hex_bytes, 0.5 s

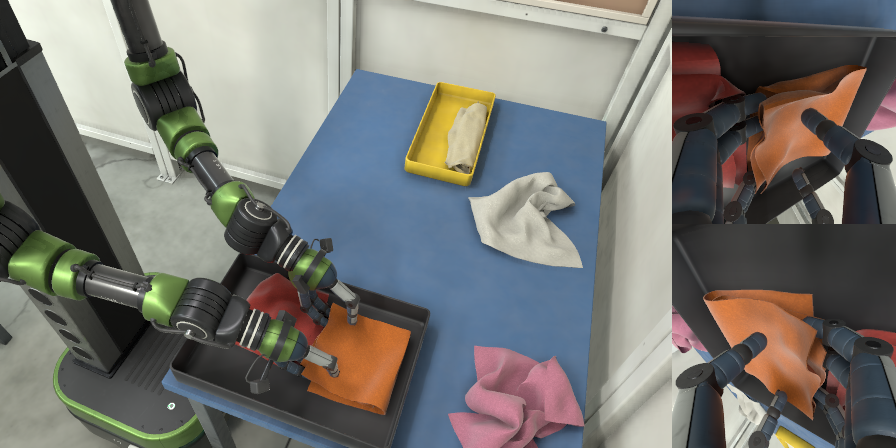R -26 854 414, 56 83 0, -77 52 37, 31, tips 0 -24 145, 12 23 147, -12 24 147. L 6 853 514, 44 85 -29, 79 -52 -32, 31, tips 0 25 145, 12 -23 146, -12 -24 147. Base. Camera 892, 0 75 66, 100 0 0

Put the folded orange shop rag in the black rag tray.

7F68277C27EA7F27FDC0B8008008008008008008008008007F47EB7D1815807802C06800800800800800800800800800800800800
